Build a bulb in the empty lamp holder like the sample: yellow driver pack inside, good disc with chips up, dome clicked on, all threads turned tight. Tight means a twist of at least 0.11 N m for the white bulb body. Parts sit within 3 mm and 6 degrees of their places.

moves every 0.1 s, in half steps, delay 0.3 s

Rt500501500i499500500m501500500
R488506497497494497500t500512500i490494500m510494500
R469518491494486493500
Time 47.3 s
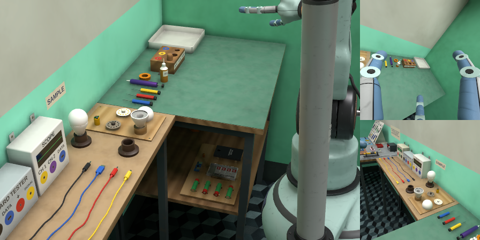C533 R557607576439517578578497562142t500418647i571541647m429541647e568535472

R450528485491478492500t500511499i491495499m509495499
R438534482490470489500t500507499i491495499m509495499
R433536479490466487500t500506500i490495500m510495500
R433536479489466486500t500505500i490494500m510494500
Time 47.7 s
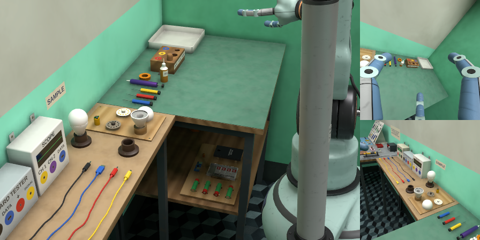C533 R552610574435521573574496567126t500429647i561535647m439535647e568535473

R434536480489466484500t500506500i489494500m511494500
R436536481489466484500t500507500i490494500m510494500
R436538483492466483500t500508500i496497500m504497500
R436536483492468483500t500508500i496497500m504497500
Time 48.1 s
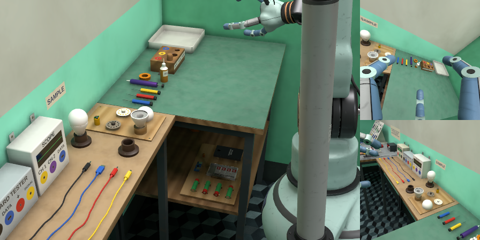C533 R537618569422533553555496583105t500437647i551529647m449529647e568535477

R436536481492466483500t500508500
R440536483493468482500t500501500i493496499m507496499
R442536483495468481500t500516498i475486494m525486494
R440534483497468481500t500505500i494497500m506497500
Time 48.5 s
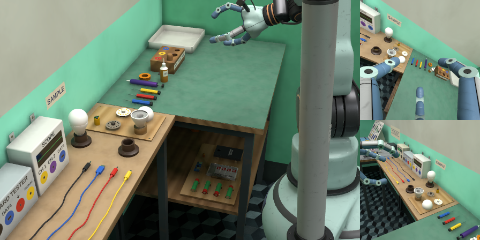C533 R523626564417546530532496595087t500446646i544525647m456525647e567537482

R442534483497468481500t500502500i506504501m494504501
R444534484497468481500
R445534485498468480500i509505501m491505501
R445534485500468480500
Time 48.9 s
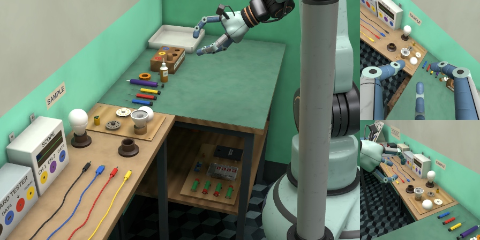C533 R510634560419559508508496600059t500456646i530517645m470517645e563539489

R447532486502468481500
R450532485503468479500
R450532485504470480500
R452532485506470481500
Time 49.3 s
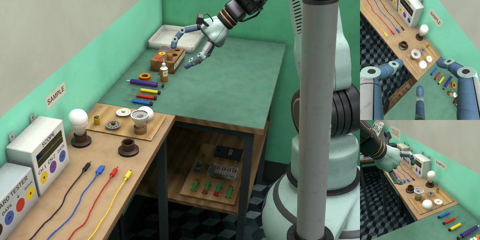C533 R498642556430570489482498598080t500452646i541524647m459524647e558543496

R454532486506468481500
R455530487508470482500
R455530487511470481500
R458530486511470481500
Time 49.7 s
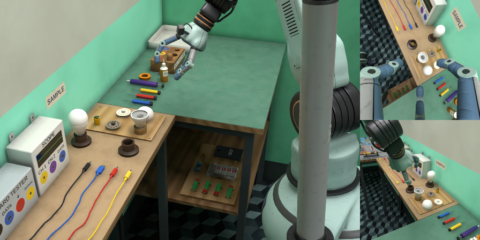C533 R488649552445580477460499591080t500452646i541524647m459524647e550547501

R460530487512470483500
R462530488514470484500
R465530489515470485500
R465528489515470485500
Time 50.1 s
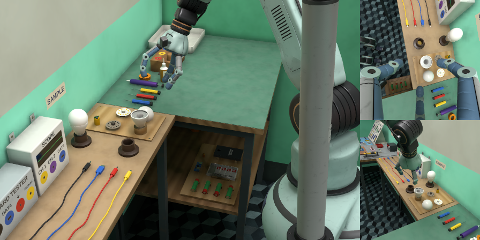C533 R479656549464589472439500579080t500452646i541524647m459524647e541553504

R468528488517470486500
R470528489517470486500
R472528490518470488500
R474528491520470489500
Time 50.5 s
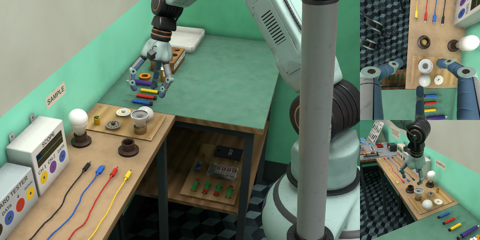C533 R472663547480595476423500563080t500452646i541524647m459524647e533557505

R476526490520470489500
R478524490521470492500
R484522493518474493500
R488518493516478494500
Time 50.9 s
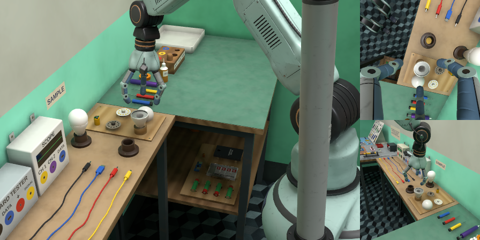C533 R466669545494599487410500544080t500452646i541524647m459524647e525561503

R493512497510486498500
hold
hold
hold
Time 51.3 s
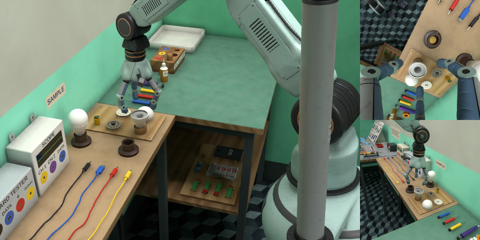C533 R463673544500600499403500526080t500452646i541524647m459524647e521563500

R500500500
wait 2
R501500518501500498500
R503500534
R502508536
R501512527
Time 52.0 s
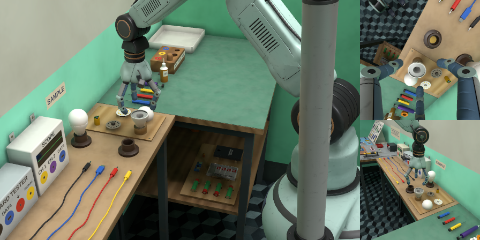C533 R463674544499600500403499525080t500452646i541524647m459524647e520563500

R501508513
hold
hold
hold
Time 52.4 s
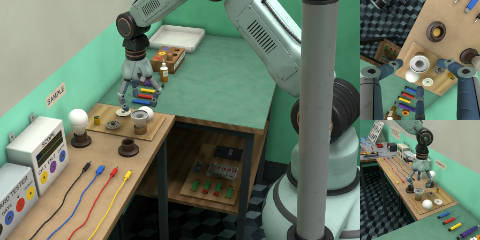C533 R463675551500600500403500525080t500452646i541524647m459524647e520566503

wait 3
R500516500
R500534500
R499542502
R499540502
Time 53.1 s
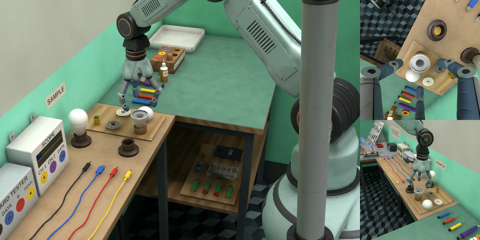C533 R463675551500600500403500525080t500452646i541524647m459524647e519566504

R500532500
R500522500
R500512500
hold
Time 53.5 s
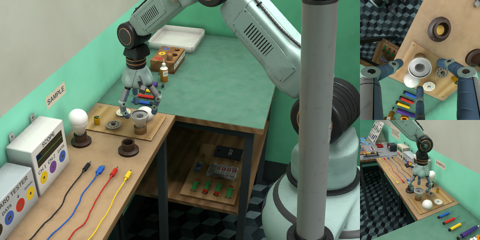C533 R463683551500600500403500525080t500452646i541524647m459524647e517570506

hold
hold
Rt500512500i490494500m510494500
hold
